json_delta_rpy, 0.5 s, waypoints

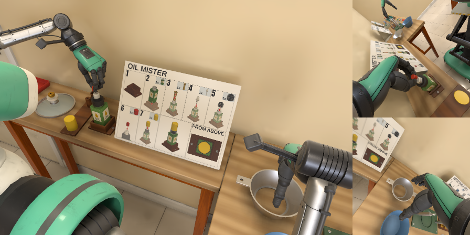R 353 -510 245, 0 0 -100, 100 0 0, 96, tips 15 -12 123, 21 106 124, 4 106 125, -13 107 122, -28 104 102. L 491 136 202, 0 0 -100, 16 99 0, 6, tips 15 -35 124, 24 -58 125, 7 -53 125, -10 -43 56, -22 -42 51. Base. Camera -27 -414 705, 67 30 -68, 43 -90 3

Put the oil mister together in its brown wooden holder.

{"right": {"position": {"x": 0.0, "y": -0.2, "z": 0.2}}, "left": {"position": {"x": 3.1, "y": 1.1, "z": -3.0}, "rotation": {"roll": -1.2, "pitch": -1.5, "yaw": -0.4}, "grip": 0.00, "thumb": {"thumb_x": 1.9, "thumb_y": -9.0, "thumb_z": -2.6}, "index": {"index_x": -2.0, "index_y": 8.1, "index_z": -2.5}, "middle": {"middle_x": -0.6, "middle_y": 2.8, "middle_z": -1.3}, "ring": {"ring_x": -0.2, "ring_y": -0.3, "ring_z": -0.1}, "little": {"little_x": 0.5, "little_y": 0.4, "little_z": 0.5}}, "base": {"forward": 0.0, "left": -0.1, "turn_left": 0.0}}
